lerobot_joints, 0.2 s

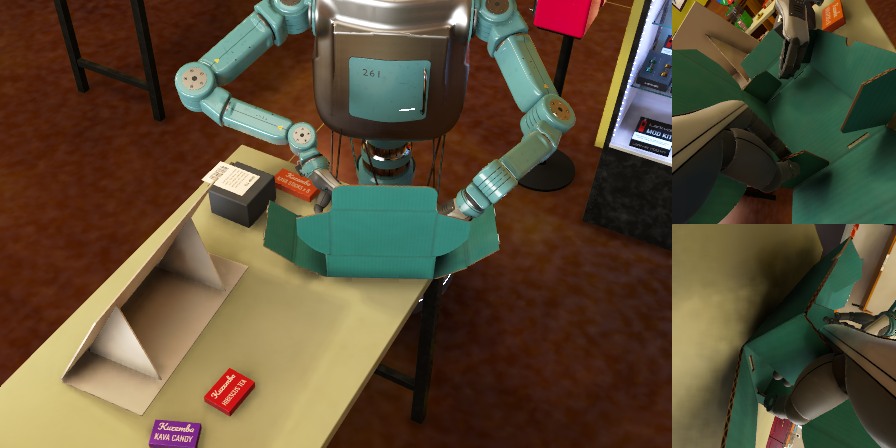R joints 77 47 -95 120 5 -43 2, 548 -112 40, 82 -15 -55, 12 99 -9, 21, tips 15 30 123, 21 64 125, 4 66 125. L joints 76 28 -59 69 91 -74 -51, 594 122 64, 2 0 -100, -13 99 0, 0, tips 15 -40 123, 17 -51 125, 6 -45 62. Torso joints 232. Base. Camera 1859 26 1385, -70 -7 -71, -9 100 -1
{"right_j1.pos": 77.2, "right_j2.pos": 47.3, "right_j3.pos": -95.4, "right_j4.pos": 119.8, "right_j5.pos": 5.3, "right_j6.pos": -43.4, "right_j7.pos": 1.9, "right_grip.pos": 21, "right_thumb_x.pos": 15.4, "right_thumb_y.pos": 29.6, "right_thumb_z.pos": 123.5, "right_index_x.pos": 21.0, "right_index_y.pos": 64.1, "right_index_z.pos": 124.9, "right_middle_x.pos": 4.1, "right_middle_y.pos": 66.3, "right_middle_z.pos": 124.9, "left_j1.pos": 76.5, "left_j2.pos": 27.8, "left_j3.pos": -58.5, "left_j4.pos": 69.5, "left_j5.pos": 90.6, "left_j6.pos": -74.2, "left_j7.pos": -51.3, "left_grip.pos": 0, "left_thumb_x.pos": 15.3, "left_thumb_y.pos": -39.8, "left_thumb_z.pos": 123.0, "left_index_x.pos": 16.9, "left_index_y.pos": -50.9, "left_index_z.pos": 125.1, "left_middle_x.pos": 6.2, "left_middle_y.pos": -45.5, "left_middle_z.pos": 62.4, "t1.pos": 232.3, "forward.pos": 0.0, "left.pos": 0.0, "turn_left.pos": 0.0}

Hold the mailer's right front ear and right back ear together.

{"right_j1.pos": 78.4, "right_j2.pos": 46.0, "right_j3.pos": -95.3, "right_j4.pos": 116.7, "right_j5.pos": 7.3, "right_j6.pos": -41.6, "right_j7.pos": 1.0, "right_grip.pos": 29, "right_thumb_x.pos": 14.8, "right_thumb_y.pos": 25.2, "right_thumb_z.pos": 125.0, "right_index_x.pos": 20.9, "right_index_y.pos": 67.0, "right_index_z.pos": 125.0, "right_middle_x.pos": 4.1, "right_middle_y.pos": 67.7, "right_middle_z.pos": 124.9, "left_j1.pos": 76.3, "left_j2.pos": 27.6, "left_j3.pos": -58.7, "left_j4.pos": 68.9, "left_j5.pos": 90.6, "left_j6.pos": -74.3, "left_j7.pos": -51.5, "left_grip.pos": 0, "left_thumb_x.pos": 24.6, "left_thumb_y.pos": -67.0, "left_thumb_z.pos": 109.0, "left_index_x.pos": 22.7, "left_index_y.pos": -22.0, "left_index_z.pos": 108.3, "left_middle_x.pos": 6.2, "left_middle_y.pos": -45.5, "left_middle_z.pos": 62.3, "t1.pos": 232.0, "forward.pos": -0.1, "left.pos": -0.1, "turn_left.pos": 0.0}
